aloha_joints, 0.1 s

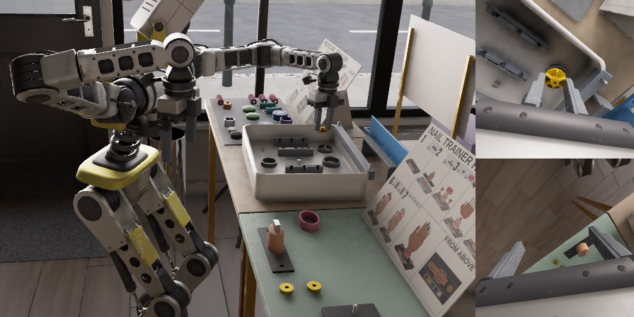R joints 11 116 14 117 -55 99 -150, 295 -360 265, 0 0 -100, 0 100 0, 110. L joints 89 55 -82 88 90 -97 -9, 485 313 105, -1 0 -100, 68 73 -1, 32. Torso joints 345. Base. Camera 765 -1352 740, -29 86 -42, 94 34 4
[1.556, 0.957, -1.437, 1.541, 1.565, -1.700, -0.163, 0.29, 0.198, 2.029, 0.238, 2.037, -0.962, 1.733, -2.615, 1.00, 0.345, 0.000, 0.000, 0.000]

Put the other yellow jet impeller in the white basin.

[1.502, 0.909, -1.451, 1.483, 1.524, -1.634, -0.177, 0.22, 0.199, 2.028, 0.238, 2.038, -0.961, 1.734, -2.614, 1.00, 0.345, 0.000, 0.000, 0.000]
